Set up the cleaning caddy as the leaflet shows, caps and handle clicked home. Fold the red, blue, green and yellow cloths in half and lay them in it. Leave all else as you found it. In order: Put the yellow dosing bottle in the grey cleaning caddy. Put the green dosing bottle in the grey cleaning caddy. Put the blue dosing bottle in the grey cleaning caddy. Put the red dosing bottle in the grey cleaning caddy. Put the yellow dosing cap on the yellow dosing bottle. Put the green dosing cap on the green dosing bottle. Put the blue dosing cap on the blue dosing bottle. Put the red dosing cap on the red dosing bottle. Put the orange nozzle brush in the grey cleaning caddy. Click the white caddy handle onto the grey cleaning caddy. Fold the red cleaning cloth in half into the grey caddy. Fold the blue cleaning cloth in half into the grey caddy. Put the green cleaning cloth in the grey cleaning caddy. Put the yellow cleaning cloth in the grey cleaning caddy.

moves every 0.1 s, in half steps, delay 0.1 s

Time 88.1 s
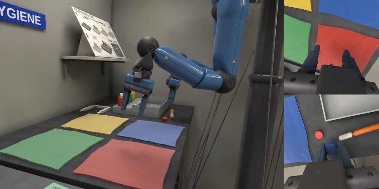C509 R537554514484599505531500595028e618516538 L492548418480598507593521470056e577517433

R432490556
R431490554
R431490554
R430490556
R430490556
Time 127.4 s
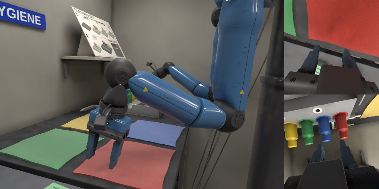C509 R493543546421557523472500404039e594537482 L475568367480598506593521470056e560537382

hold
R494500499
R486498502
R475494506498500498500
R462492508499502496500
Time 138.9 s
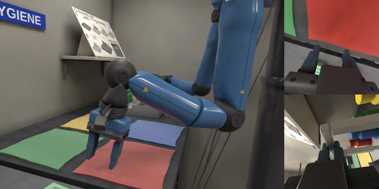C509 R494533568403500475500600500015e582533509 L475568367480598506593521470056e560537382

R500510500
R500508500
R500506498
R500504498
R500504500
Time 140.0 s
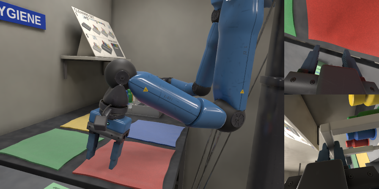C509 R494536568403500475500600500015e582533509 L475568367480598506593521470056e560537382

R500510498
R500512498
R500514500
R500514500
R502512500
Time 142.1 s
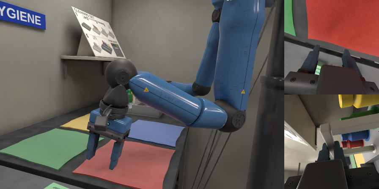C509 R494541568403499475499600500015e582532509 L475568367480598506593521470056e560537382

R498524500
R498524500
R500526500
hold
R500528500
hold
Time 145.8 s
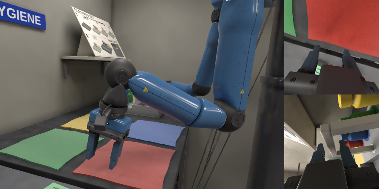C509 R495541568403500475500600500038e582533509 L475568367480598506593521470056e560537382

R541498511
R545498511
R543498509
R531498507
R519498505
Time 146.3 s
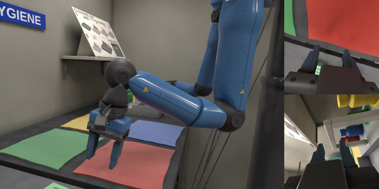C509 R506541571403500476500600500038e585533509 L475568367480598506593521470056e560537382

hold
hold
hold
hold
R502498500
R502490500e500490500 L500490500e500490500
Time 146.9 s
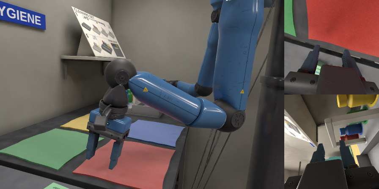C509 R507540571403500475500600500038e585533509 L475568367480598506593521470056e560537382

R500474500e500474500 L500474500e500474500
R500458498e500462500 L500458500e500462500
R500450498e500458500 L500450500e498458500
R500450500e500458500 L500448500e496458499
R500456500e500458502 L500456500e498460500
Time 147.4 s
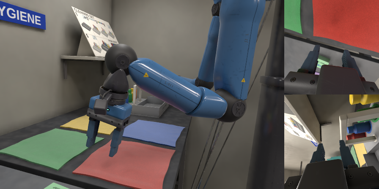C509 R507529571403500475500600500038e585523509 L475557367480598506593521470056e559527382

R500460500e500460502 L500462500e500460500
R500470500e500460502 L500470500e504460501
R500484500e500472502 Le506472501
hold
R500500500
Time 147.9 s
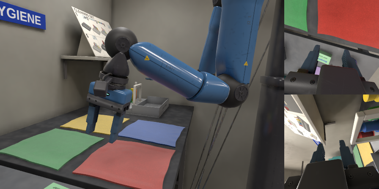C509 R507523571403500475500600500038e585515509 L475551367480598506593521470056e560519382

L500498500
hold
hold
R501500494502496500500
R500502486506494501500 L502500500
R498504473510490500500 L502502500
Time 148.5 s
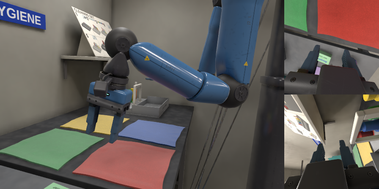C509 R507523570404500473500600502038e585515509 L475551367480598506593521470056e560519382

R498508461516484499500 L504502501500500498500
R498510451520480499500 L504504501
R497510445522478500500 L502504500498500498497
R497510441525476498500 L504504501498500498497
R497512441525476498500 L504504501498500498500
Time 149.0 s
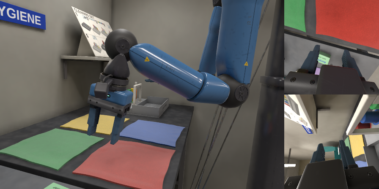C509 R506526555411509455498597524038e585516506 L476552367482598505593519470056e560519382

R497512443524476500500 L504504503
R499512443524476500500 L504504503500500498500
R499512443523476498500 L504504501501500496500
R499512443523476498500 L504504501
R499512445524476500500 L504504501498500498500
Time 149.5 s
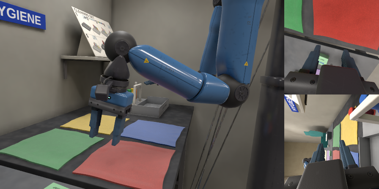C509 R506530540422521441492590542038e584517502 L477553368484599505594516470053e560519382

R499514445524476500500 L504504501
R499514445524478500500 L504504503500500498497
R499512445524478500500 L504506503500500498500
R499512445525476498500 L504506501498500498500
R499514445523476498500 L504506501
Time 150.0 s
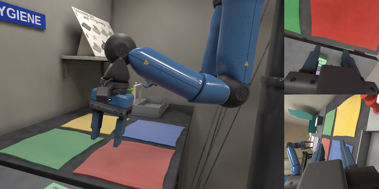C509 R506533525436536432481578559038e584518497 L478555368486599504594514470053e561519382

R501514445522476500500 L504506501500500498500
R500514447524476500500 L506506501500500498500
R499514445525476498500 L506504503498500498500
R497516441525478498500 L504504503498500498500
R498516435524478500500 L504506501500500498500
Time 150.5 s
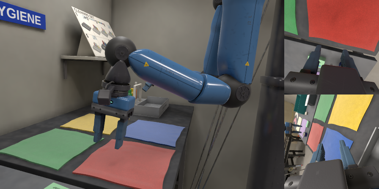C509 R506538510453553430468563570038e586519491 L479556369488599503594512470050e561519382

R499516431522476500500 L504506501500500498497
R497518431522476500500 L504506501
R497518433524476500500 L504506503498500498496
R499518431524478500500 L506506503
R497518431522478500500 L506506503500500498500
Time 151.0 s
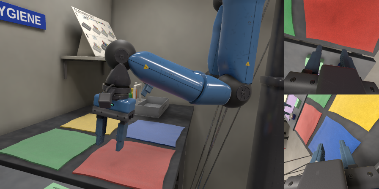C509 R505543490468569435451547574038e589519486 L480558369490599503595510470046e562519382

R497518433523476498500 L506508501501500496500
R497516433525476498500 L504508501
R497516433524478500500 L504506503498500498500
R497518433522478500500 L506506503498500498497
R496516435522476500500 L506508503
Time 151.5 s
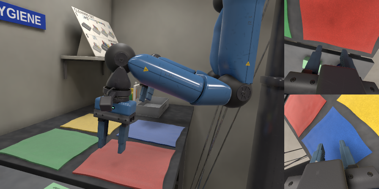C509 R504548471482583447436531570038e590519484 L481560370493600502595507469046e563519382

R496516435524476500500 L506508501500500498500
R497516433524478500500 L506506501
R496516435522478500500 L504506503498500498500
R496516435522476500500 L504506503
R496516435523476498500 L504506501500500498500
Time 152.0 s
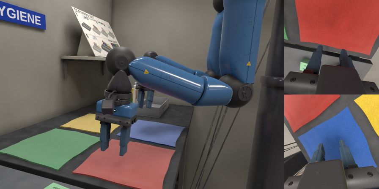C509 R503553453492593465421516559038e585519483 L483562370494600501595506469043e563519382

R496516435525478498500 L506506501500500498500
R494516434524478500500 L504506503498500498497
R493520432522478500500 L506510503498500498497
R493524430520478499500 L508512501498500498500
R494530426518480499500 L508512501501500496500
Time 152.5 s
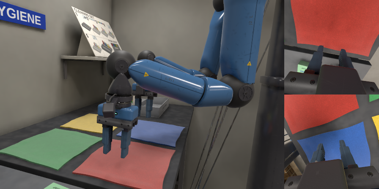C509 R502560432499599488409504541038e574517475 L484565371497600501595503469040e564519382

R492536422516484501500 L508514503501500496500
R493534428512486500500 L508514503498500498500
R496530439510488500500 L508510503498500498500
R497522455508492499500 L504506503
R498512473506494501500 L502504500
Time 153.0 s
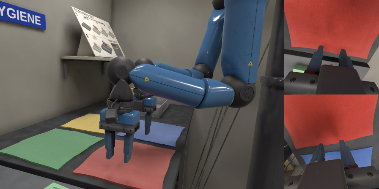C509 R501568416500600500405500531038e565513464 L486568371500600500595501469040e565519382

R498504488
hold
hold
R500506502 L500504500
R500514502 L500514500
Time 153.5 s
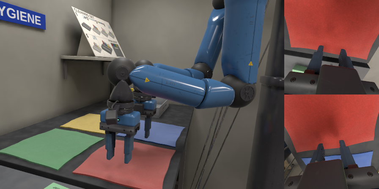C509 R500569415499600500405499531038e564512463 L486569371499600500595501469040e565519382

R500526502 L500526502500502498500
R498534502 L500534502
R497536504498500498500 L500536500
R497534504 L502534500
R500524502 L500524502
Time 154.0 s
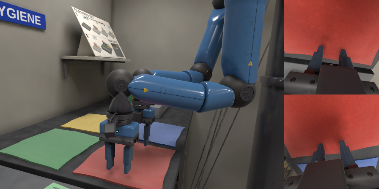C509 R500578416501600499405501531038e564512463 L486577372501600500595500469040e565519382

R500514500 L500514502
R500508500 L500508500
R500504500
hold
L500502500
hold
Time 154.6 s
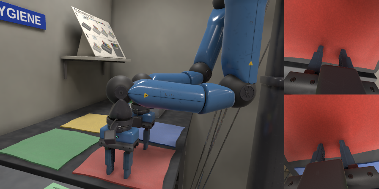C509 R500580416500600499405501531038e564512463 L486580372500600500595500469040e565519382

hold
R500502500500500500496 L500502500500500500494
hold
L500502500500500500494
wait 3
R500502500500500500495 L500502498500500500495
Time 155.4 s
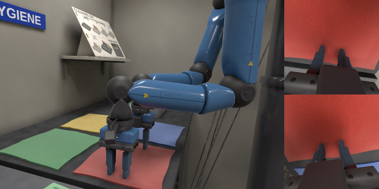C509 R500580416500600499405501531034e564512463 L486580372500600500595500469034e565519382

hold
hold
L500502500
R502502500500500500495 L500502500498500500495
hold
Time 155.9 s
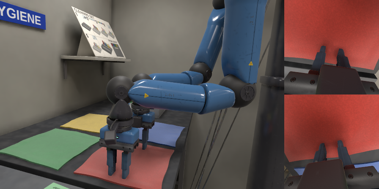C509 R500580416500600499405500531025e564512463 L486580372500600500595500469025e565519382

hold
R500502500500500500495 L500502500500500500495
hold
R500502500500500498495 L500502500500500500495
hold
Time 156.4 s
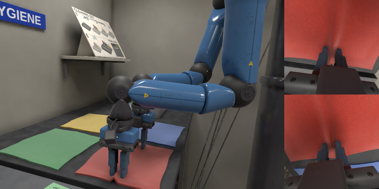C509 R500580415500600499405500531016e563512463 L486580372500600500595500469016e565519382

hold
hold
R500502500500500500496 L500502498500500498496
hold
L500502500
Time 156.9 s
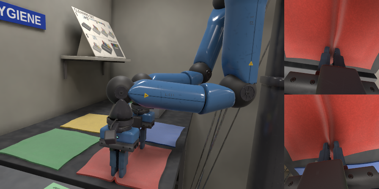C509 R500579415501600499405501531012e563512463 L486580372501600500595499469012e565519382

hold
R500504500500500500494 L500502500500500500494
R500504502500500502494 L500502500500500500494
R500504502
hold
